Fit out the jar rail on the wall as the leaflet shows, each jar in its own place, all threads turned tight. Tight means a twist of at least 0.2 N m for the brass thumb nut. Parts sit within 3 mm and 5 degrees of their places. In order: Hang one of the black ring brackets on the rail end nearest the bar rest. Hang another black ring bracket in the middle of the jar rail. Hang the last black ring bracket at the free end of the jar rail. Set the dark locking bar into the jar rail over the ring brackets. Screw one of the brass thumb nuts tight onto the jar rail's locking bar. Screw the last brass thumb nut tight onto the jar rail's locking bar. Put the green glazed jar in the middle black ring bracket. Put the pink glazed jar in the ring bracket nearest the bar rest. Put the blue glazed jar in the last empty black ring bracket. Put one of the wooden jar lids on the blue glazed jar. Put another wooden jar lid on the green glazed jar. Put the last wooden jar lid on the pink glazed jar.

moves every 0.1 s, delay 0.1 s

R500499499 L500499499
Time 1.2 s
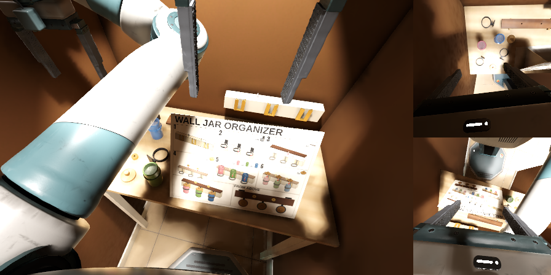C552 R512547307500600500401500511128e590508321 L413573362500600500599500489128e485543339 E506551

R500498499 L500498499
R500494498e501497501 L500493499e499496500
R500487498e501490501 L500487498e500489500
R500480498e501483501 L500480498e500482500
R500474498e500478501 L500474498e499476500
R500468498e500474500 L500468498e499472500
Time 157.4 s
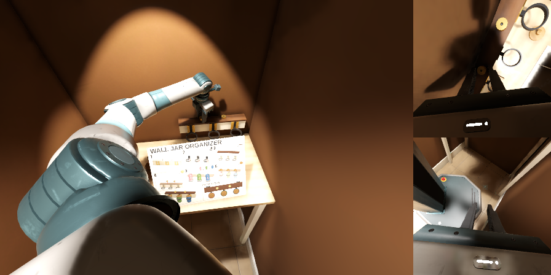C546 R553742222476581554585490552030e563634119 L493665444497596528567522429035e430599371 E548546

L500499499502435482500
L500499499502435482500
L500498499502435482500
L499498498502435482500
L499498498503435482500
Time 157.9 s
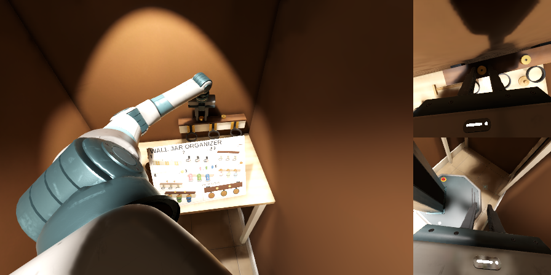C546 R553742222476581554585490552030e563634119 L493665444497596527599500511035e433606368 E548546

L499499498502446485500
L499499498502465490500
L500499499501483495500
hold
hold
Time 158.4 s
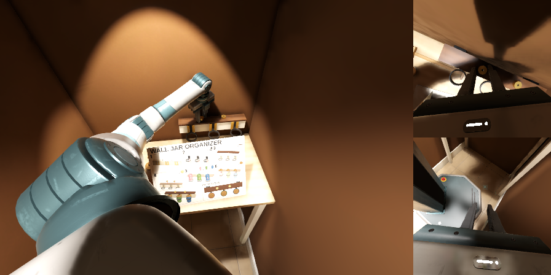C546 R553742222476581554585490552030e563634119 L493665444497596527577485562035e436613365 E548546

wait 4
L500498498
hold
hold
L499498498
hold
hold
hold
L500499499500500500487
hold
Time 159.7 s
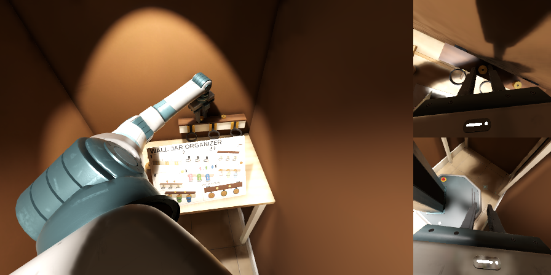C546 R553742222476581554585490552030e563634119 L493665444497596528576484563035e437613365 E548546

hold
hold
L499499498500511503495
L499499498499530509500
L499499498498548514500
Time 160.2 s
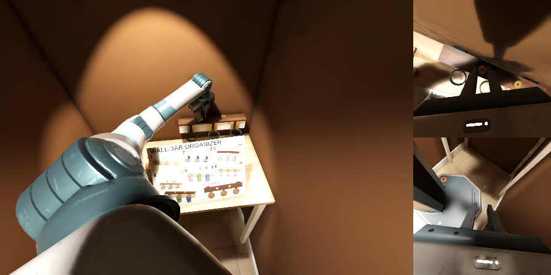C546 R552742222476581554585490552030e563634119 L493664444497596528580485558026e436613365 E548546

L499499498498558517500
L499499498498563518500
L499498498498564519500
L499498498498565519500
L499498498498565520500
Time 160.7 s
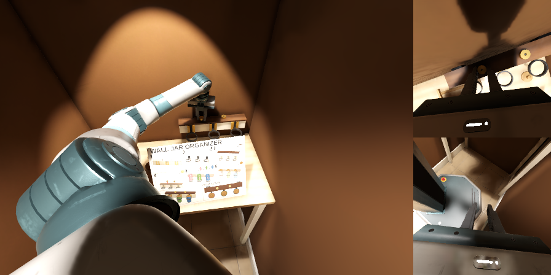C546 R553741221476581554585490552030e563634119 L493665444498596528598507482025e432606368 E548546

L500498498498565519500
L500498498499565519500
L501498498499565519500
L501498498499565519500
L501498498498565519500
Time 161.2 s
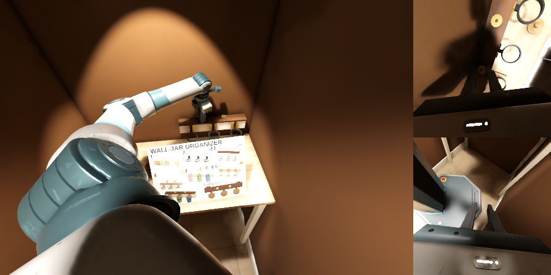C546 R553741221476581554585490552030e563634119 L493665444497596527542526413026e429598371 E548546

L501498497498565519500
L502498497498565518500
L502498496498565518500
L502499496498554515500
L501499496498535510500
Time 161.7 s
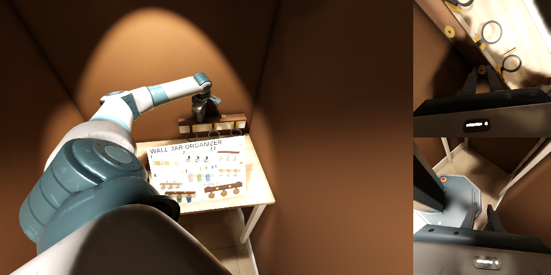C546 R553741221476581554585490552030e563634119 L493665444497596528453523415026e428592373 E548546

L501499496499518505510
L501499496499507502509
hold
hold
L500498499500489497500
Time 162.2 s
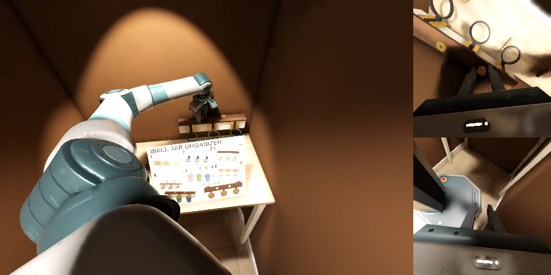C546 R553742222476581554585490552030e563634119 L493665444497596528433518428035e428591374 E548546

L500498499501470491500
L500499499502452486500
L500499498502441483500
L500498498502437482500
L500498498502436482500
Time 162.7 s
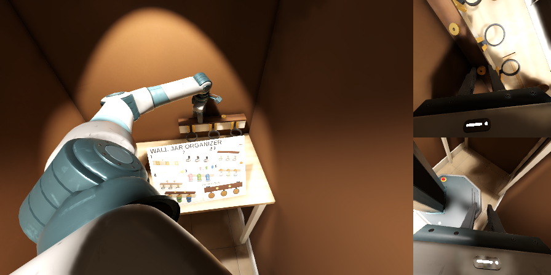C546 R553741222476581554585490552030e563634119 L493665444497596527480526406035e428593373 E548546

L500498499502436482500e504511496
L499499499502435482500
L499499499503435482500
L500499498502435482500
L500499498502435482500
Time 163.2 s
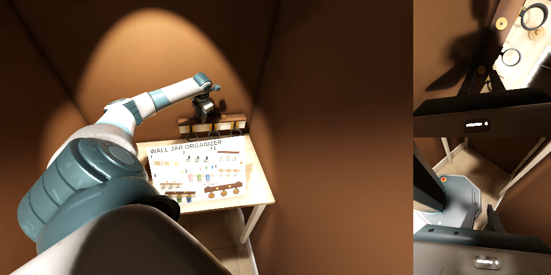C546 R553742222476581554585490552030e563634119 L493665443497596527567522429035e429599371 E548546

L500498499502435482500
L499499499502435482500
L499498499503435482500
L499499499503435482500
L500499498503435481500
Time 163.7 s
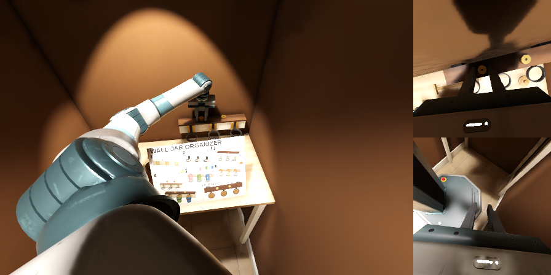C546 R553742222476581554585490552030e563634119 L493665444497596527599500511035e433606368 E548546

L500499498502446484500
L500499498501465490500
hold
L499499499
hold
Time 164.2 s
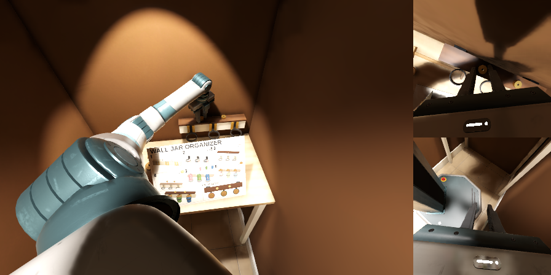C546 R553742222476581554585490552030e563634119 L493665443497596527577485562035e436613365 E548546

hold
hold
L500499499500500500487
hold
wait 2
L499499498500511503500
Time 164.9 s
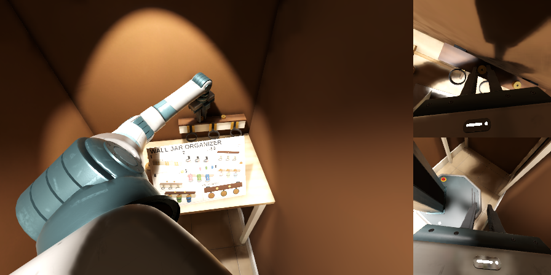C546 R552742222476581554585490552030e563634119 L493665444497596527576485563026e437613365 E548546

L499499498499530509495
L499499498499548514500
L499499498498558517500
L499499498498563518500
L499498498498564518500
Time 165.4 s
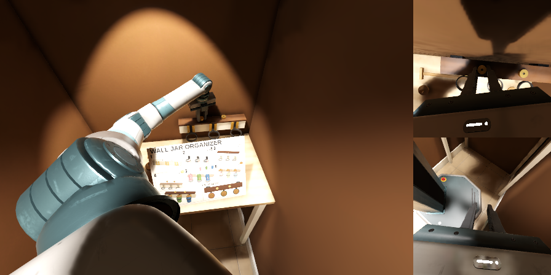C546 R553742221476581554585490552030e563634119 L493665444497596528596496526025e434609366 E548546

L499498498498565519500
L499498498498565520500
L500498499498565520500
L500498499498565519500
L501498498498565519500
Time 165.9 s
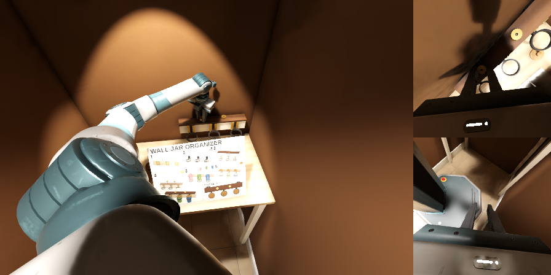C546 R553742221476581554585490552030e563634119 L493665444497596527579519441026e430601370 E548546

L501498498499565518500
L501498498499565518500
L501498497499565518500
L501498497498565519500
L501498497498565519500
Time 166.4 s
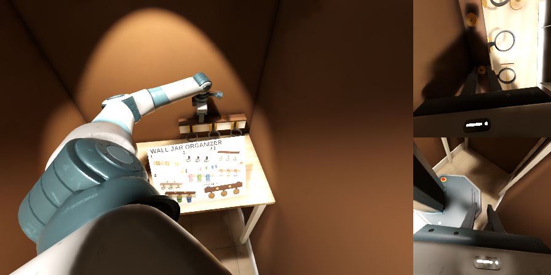C546 R553742221476581554585490552030e563634119 L493665444497596528497527404026e429595372 E548546

L502498496498555516500
L501499496498535510500
L501499496499518505510
L501499496499507501509
hold
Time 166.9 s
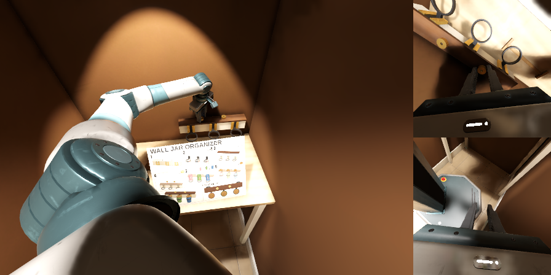C546 R553742221476581554585490552030e563634119 L493665444497596528435519427036e428591373 E548546

hold
L500499499500489497500
L500499499501470492500
L500498499502452487500
L500498499502441483500
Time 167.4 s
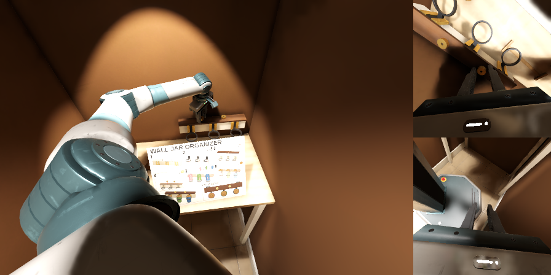C546 R553742221476581554585490552030e563634119 L493665444497596527442520421035e428592373 E548546

L500498499503437482500e502510497
L500499498502436482500
L500498498502435482500
L499499498502435482500
L499499499503435482500
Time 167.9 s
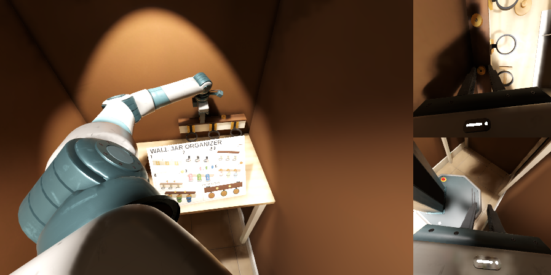C546 R553742222476581554585490552030e563634119 L493665444497596527526527407035e429596372 E548546

L500499499503435482500
L500499498502435481500
L500498499502435481500
L499499498502435481500
L499498499503435482500
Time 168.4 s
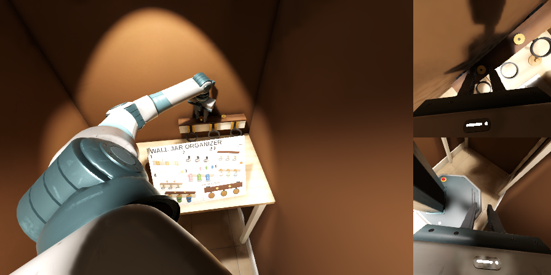C546 R553742222476581554585490552030e563634119 L493665443497596527593512466035e431603369 E548546

L499499498502435482500
L500498499502435482500
L499499499502446485500
L500499499501465491500
hold
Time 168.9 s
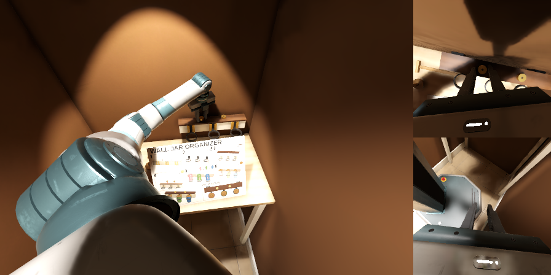C546 R553742222476581554585490552030e563634119 L493665444497596527585488551035e435611366 E548546

hold
L499499499501498499500
hold
hold
hold
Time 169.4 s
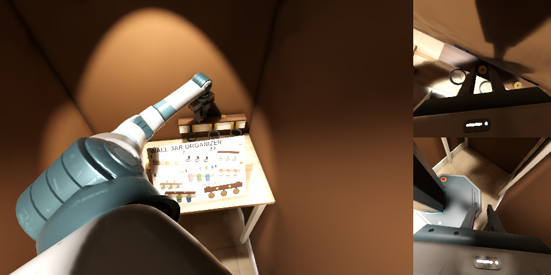C546 R553742222476581554585490552030e563634119 L493665444497596527576485563035e436613365 E548546

L500498498500500500487
hold
hold
L499499498
L499499498500511503495e496493503
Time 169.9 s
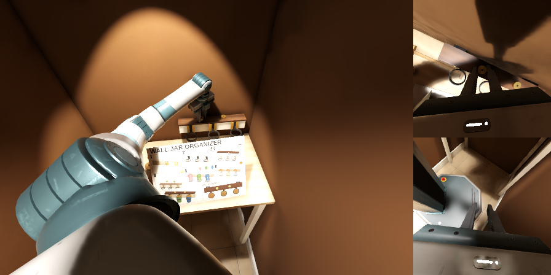C546 R552742221476581554585490552030e563634119 L493665444497596528576484563026e436613365 E548546

L499499498499530509500
L499499498498548514500
L499499498498559517500
L499499498498563518500
L499499498498565519500
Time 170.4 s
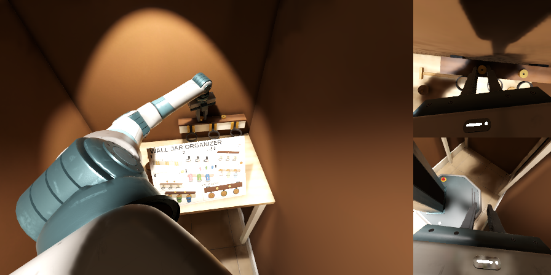C546 R553742222476581554585490552030e563634119 L493665444497596527596495527025e433608367 E548546

L499499498498565519500
L499498498498565520500
L500498498498565520500
L500498498499565519500
L500498498499565519500
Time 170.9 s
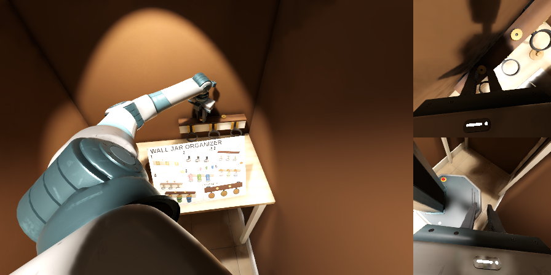C546 R553742221476581554585490552030e563634119 L493665444497596527579519441026e430600370 E548546

L500498498499565519500
L500499497498565519500
L501499497498565519500
L501499497498565519500
L501499497498565519500
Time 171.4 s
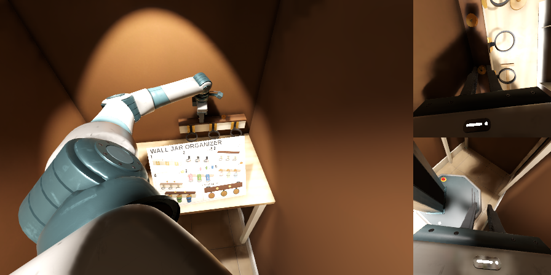C546 R553742221476581554585490552030e563634119 L493665444497596528497527404026e429594372 E548546

L501499497498554515500
L500499497498535510500
L500499496499518505510
L500499496499507502509
L500499497
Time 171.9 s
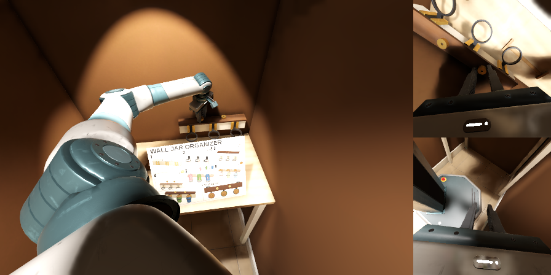C546 R553742221476581554585490552030e563634119 L493665444497596528435519426036e428591373 E548546

hold
L500498499501489497500
L500498499502470491500
L500498499502452486500
L500498499502442483500
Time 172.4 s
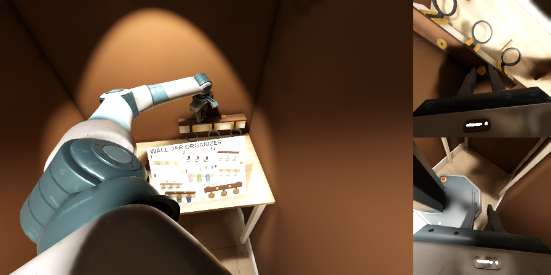C546 R553742221476581554585490552030e563634119 L493665443497596528442521421035e428591373 E548546

L500499499502437482500
L499499499502436482500
L500499498502435482500
L499499499502435482500
L500499498502435482500e505513496
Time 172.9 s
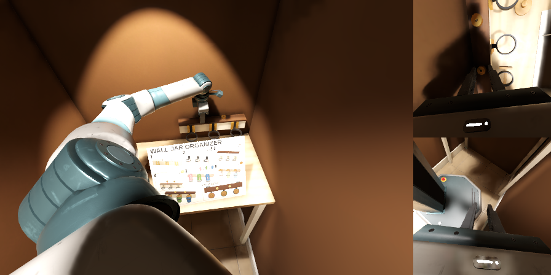C546 R553742222476581554585490552030e563634119 L493665444497596527526527407035e429596372 E548546

L500499498502435482500
L500498499502435482500
L500498499503435481500
L499499499503435482500
L499499499503435482500
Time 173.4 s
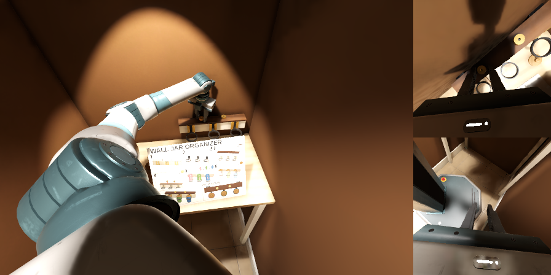C546 R553742222476581554585490552030e563634119 L493665444497596527593512466035e431602370 E548546

L500499498502435482500
L500499499502435481500
L499499498502446485500
L499499498502465490500
hold
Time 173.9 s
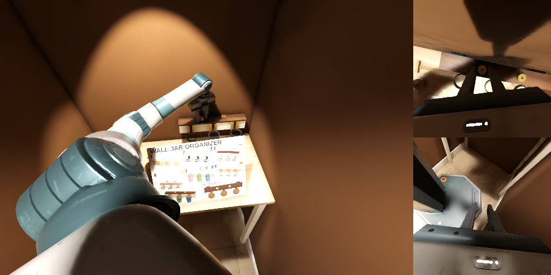C546 R553742222476581554585490552030e563634119 L493665444497596527585488551035e435611366 E548546

hold
hold
hold
hold
L500499499500500500487
hold
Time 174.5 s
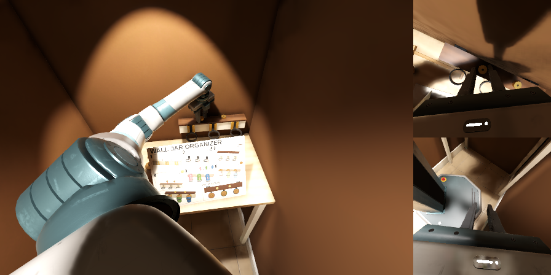C546 R553742222476581554585490552030e563634119 L493665443497596528576484563035e436612365 E548546

hold
hold
L499499498499511503500
L499499498499530509495
L499499498498548514500
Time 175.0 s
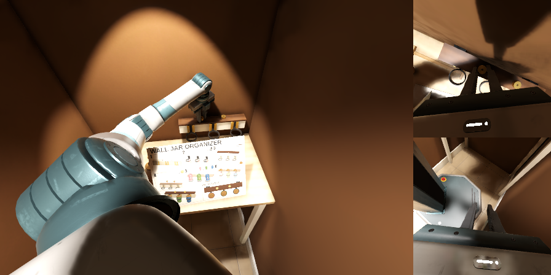C546 R553742222476581554585490552030e563634119 L493665444497596528578485561026e436612365 E548546

L499499498498559517500
L499499499498563518500
L499499499498564518500
L499499499498565519500
L499498499498565520500
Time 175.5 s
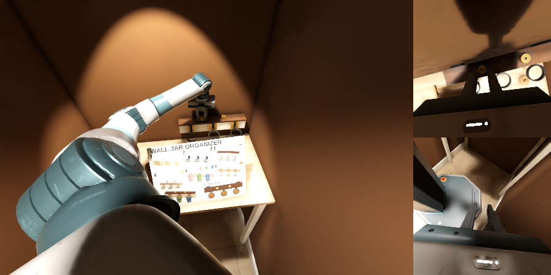C546 R553742222476581554585490552030e563634119 L493665444498596527599505491025e431605368 E548546

L500498499499565520500
L500498498499565519500
L500498498499565519500
L500499498499565519500
L500499498498565519500
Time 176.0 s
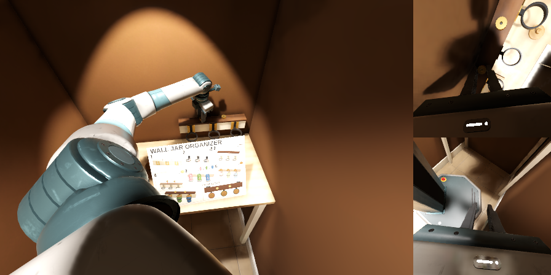C546 R553742222476581554585490552030e563634119 L493665444497596527551525417026e429597371 E548546

L501499497498565519500
L501499497498565519500
L501499497498565519500
L500499497498554515500
L500499497498535510500
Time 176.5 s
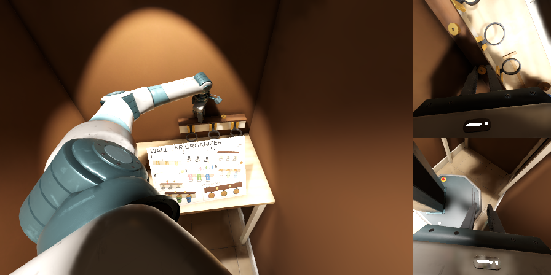C546 R553742221476581554585490552030e563634119 L493665444496596528460524411026e428592373 E548546

L500499497499517505510
L500499497499507502509
hold
hold
L500498499501489497500
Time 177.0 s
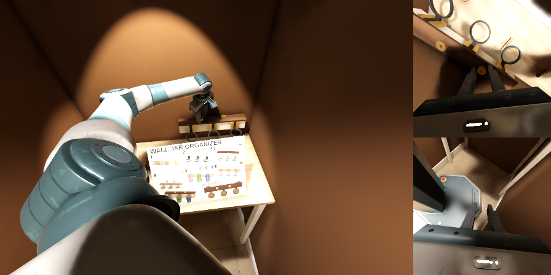C546 R553742222476581554585490552030e563634119 L493665444497596527433518428035e428591374 E548546

L500498499501470491500
L500499498502452486500
L500499498502441483500
L500499498502437482500
L500499499502436482500e503510497
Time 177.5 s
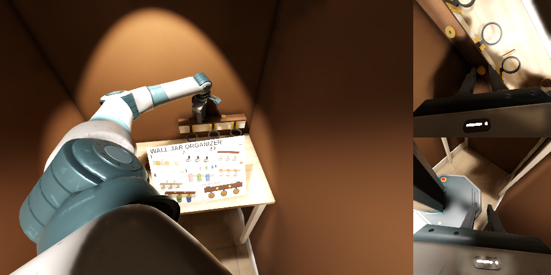C546 R553742222476581554585490552030e563634119 L493665444497596527471525408035e428593373 E548546

L500498499502435482500
L500499499502435482500
L499498499502435482500
L499499499503435482500
L500499498503435482500
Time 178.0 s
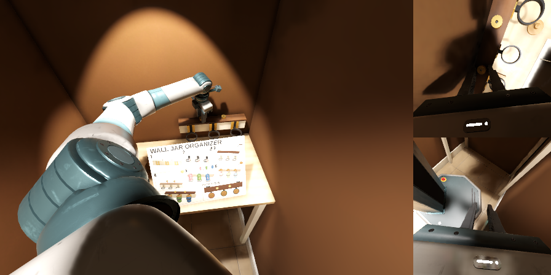C546 R553741222476581554585490552030e563634119 L493665444497596527560523423035e429597371 E548546

L500499498503435482500
L500499499502435481500
L500499499502435481500
L499499499502435481500
L499499499502435482500
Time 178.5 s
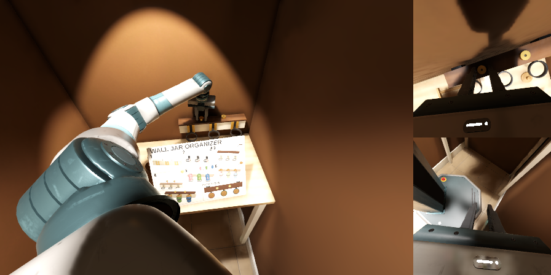C546 R553741222476581554585490552030e563634119 L493665444497596527600503502035e432605368 E548546

L499498498502446485500
L500499498502465491500
hold
L500499499
hold
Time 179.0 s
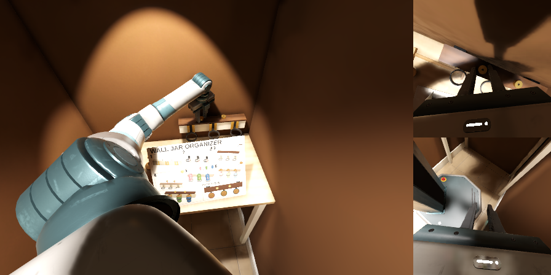C546 R553741222476581554585490552030e563634119 L493665444497596527577485562035e435611365 E548546

hold
hold
L499498499500500500487
hold
hold
L499499498
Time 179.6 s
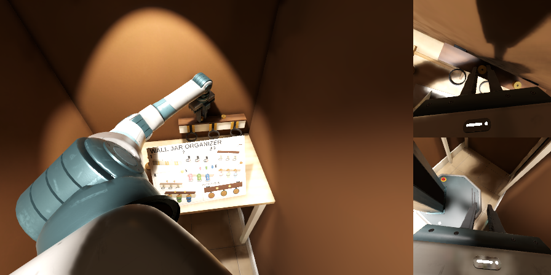C546 R553741221476581554585490552030e563634119 L493665444497596528576485563026e436612365 E548546

L499499498500511503500
L499499498499530508495
L499499498498548513500
L499499498498558517500
L499499499498563518500
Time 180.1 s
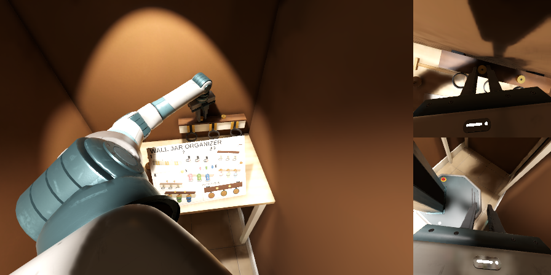C546 R553741222476581554585490552030e563634119 L493665444497596528590491542025e434609366 E548546

L499499499498565519500
L499499499498565519500
L499498499498565520500
L500498499499565519500
L500498498499565519500
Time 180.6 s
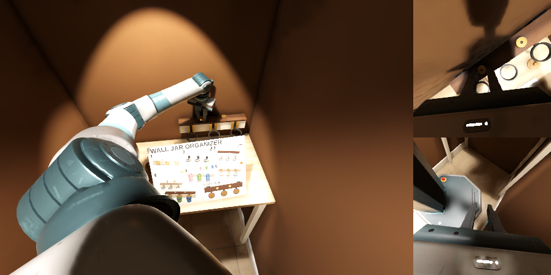C546 R553741222476581554585490552030e563634119 L493665444498596527589514456026e430601370 E548546

L500498498499565519500
L500499498499565519500
L500499498498565519500
L500499497498565519500
L500499497498565519500
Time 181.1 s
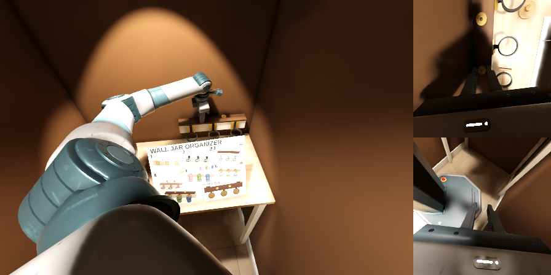C546 R553741222476581554585490552030e563634119 L493665444497596527516527405026e429595372 E548546

L501499497498565519500
L500499497498554516500
L500499497499535510500
L500499497499518505510
L500499497499507502509
